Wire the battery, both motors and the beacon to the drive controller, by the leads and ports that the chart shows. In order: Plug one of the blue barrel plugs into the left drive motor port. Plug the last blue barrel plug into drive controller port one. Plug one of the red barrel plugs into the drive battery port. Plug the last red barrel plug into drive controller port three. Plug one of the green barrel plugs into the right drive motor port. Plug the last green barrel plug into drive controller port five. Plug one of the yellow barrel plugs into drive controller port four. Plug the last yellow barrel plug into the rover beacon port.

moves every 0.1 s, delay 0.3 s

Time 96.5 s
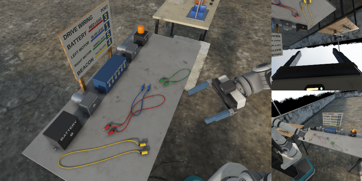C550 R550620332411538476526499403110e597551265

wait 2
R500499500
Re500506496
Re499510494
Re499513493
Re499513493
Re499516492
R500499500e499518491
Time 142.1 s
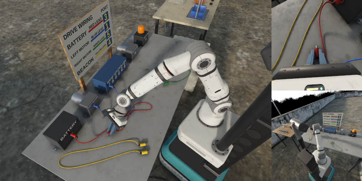C550 R464712352462586467435501576013e562608384

R508467534504517498500
R511475545504519498500
R512484551504519499500
R513490555503520500500
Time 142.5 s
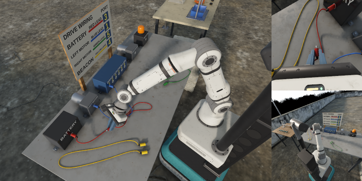C550 R464702355460587472442500582013e568604385

R514494556502520500500
R514497557501520500500
R514499557500519500500
R514500556499519500500
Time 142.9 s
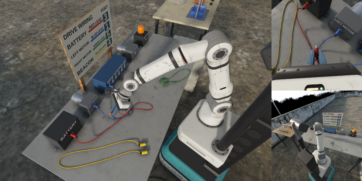C550 R469694375456589487466496594013e577600389

R514501557499519500500
R514502557499520500500
R513503557499520500500
R511505557500519501500
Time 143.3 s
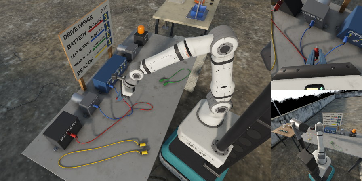C550 R474693398454589499492497600013e583598394

R507509556500519501500
R503513553501518502500
R497516544501516503500
R492518530501512503500
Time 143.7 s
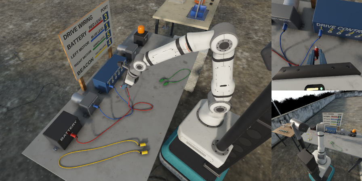C550 R478694421454588510519499598013e585597398

R491515516501508502500
R495508506
hold
R500499500
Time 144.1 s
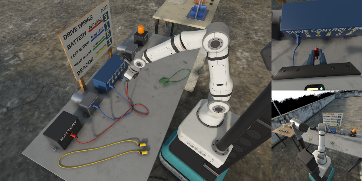C550 R477700438454587520540500592013e579600403

hold
hold
hold
hold
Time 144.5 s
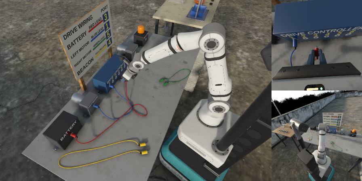C550 R476702440454586522542500591013e577601404

hold
R495500503500500501500
R490500506
R486501508500500501500
R487500507
R489500506501500501500
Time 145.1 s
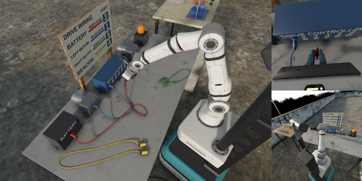C550 R475702441454586522542500591013e577601404

R491500505
R492500504
R492500504
R492500504
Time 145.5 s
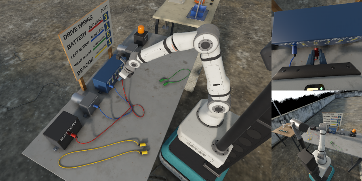C550 R470703443453586522542500591013e573603406

R491500504
R490500505
R490500505
hold
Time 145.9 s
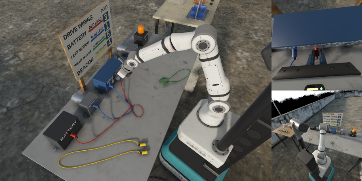C550 R467703444454586522542500591013e570604407

hold
hold
R496500502
R499500500
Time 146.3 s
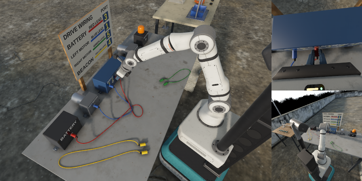C550 R467702445455587521542500591013e569605407

R500500500
hold
R500500500
hold
hold
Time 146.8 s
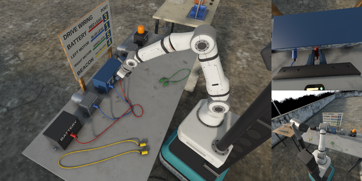C550 R467702445453586522542500591013e570604407

R500500500500500500517
hold
hold
hold
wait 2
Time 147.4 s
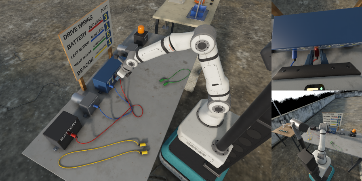C550 R467703445453585522542500591025e570604407

R504493498500499500500
R511481495500498500500
R524473494500494499500
R537475496500488497500
R547483500500483495500
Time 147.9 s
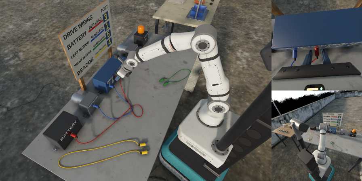C550 R467701444453586522542500591030e571604407

R552490504502480495500
R554495507504480495500
R556498509505480495500
R556500510505480495500
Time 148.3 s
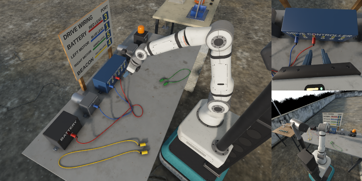C550 R483692444454587514525498597030e584598404

R556502511505480495500
R555503511504480496500
R554504510501480497500
R552505508498480498500
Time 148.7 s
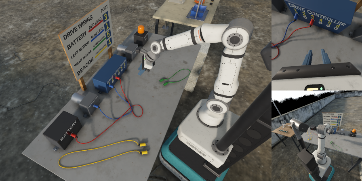C550 R505692448456589508497490599030e599594401

R549506507496480499500
R546507506493480500500
R544509505491481502500
R536514503491483503500
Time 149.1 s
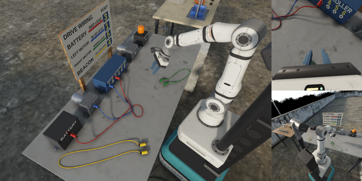C550 R526693452458591496470490595030e608593398

R526519499493485503500
R515518497496489502500
R506511498498494501500
hold
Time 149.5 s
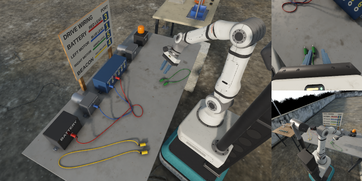C550 R543697454458588476447498585030e608593401

R500500500
hold
hold
R500499500500500499500
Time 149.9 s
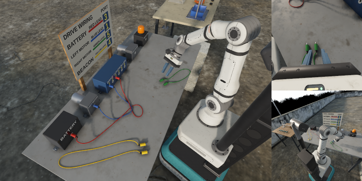C550 R545701453459586470441500581030e606594406

R501499500
R501499500500500499500
hold
hold
hold
